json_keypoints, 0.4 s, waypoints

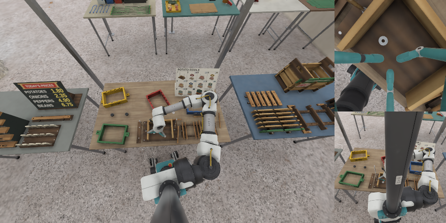R 386 -7 52, 7 9 -99, 6 -99 -9, 28, tips 0 -21 167, 17 10 167, -18 10 167. Base. Camera 97 -22 1052, 42 -11 -90, -26 -97 0
{"arm": {"points": [378.2, -18.9, 171.1, 384.7, 16.2, 54.0, 387.8, -31.2, 49.7], "thumb": [0.0, -20.5, 167.3], "index": [17.4, 10.0, 167.0], "middle": [-17.5, 9.9, 167.0]}, "base": [0.0, 0.0, 0.000]}

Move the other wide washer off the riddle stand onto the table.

{"arm": {"points": [383.2, -2.3, 162.3, 399.6, 27.2, 44.4, 375.7, -17.5, 40.8], "thumb": [0.0, -21.3, 168.1], "index": [19.1, 10.9, 167.9], "middle": [-19.3, 11.0, 167.9]}, "base": [0.0, 0.1, 0.000]}
